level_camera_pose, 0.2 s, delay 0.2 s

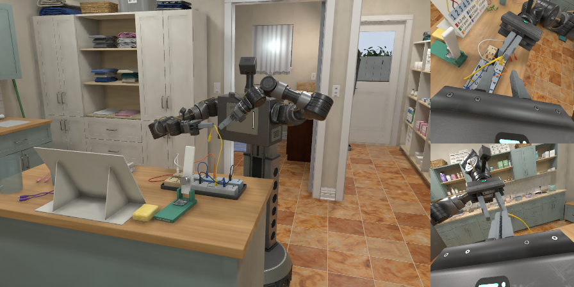R -21 325 1608, 88 -14 -45, -45 0 -89, 3. L 31 327 1603, -75 66 10, 12 -2 99, 36. Base. Camera 631, 0 25 97, 100 0 0
R495581652588486455455500411003 L508582651425566510512498599036 B500500500

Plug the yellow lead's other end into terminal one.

R495581652588486455454500411003 L499593651424563518512486598036
